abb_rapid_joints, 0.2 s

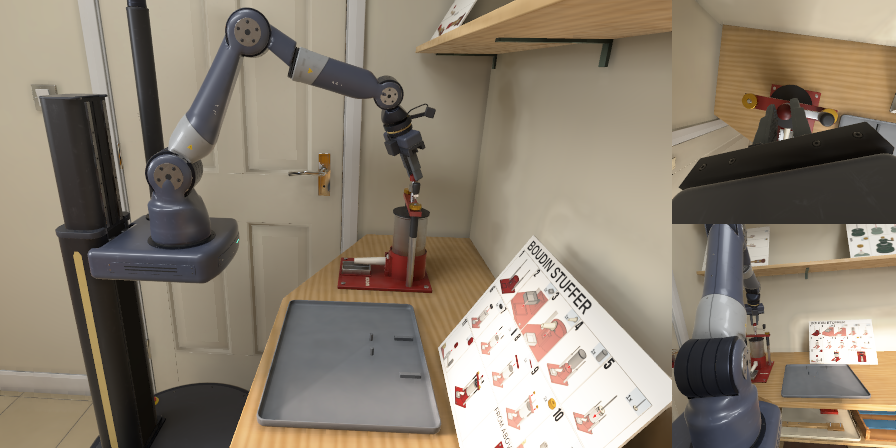R joints -8 37 69 10 50 158, 649 113 297, 38 18 -91, 44 -90 0, 21. Torso joints 555. Base. Camera 507 -1006 546, -5 94 -33, 100 6 2
MoveAbsJ [-8.1,36.6,69.2,9.6,50.5,157.6], vmax, fine, tool0;
g_MoveTo 20.5;
Set_torso [555.3];
Set_base [0.0,0.0,0.0];

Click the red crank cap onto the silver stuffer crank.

MoveAbsJ [-8.1,36.9,69.6,9.7,49.8,157.5], vmax, fine, tool0;
g_MoveTo 0.0;
Set_base [-0.2,0.0,0.0];
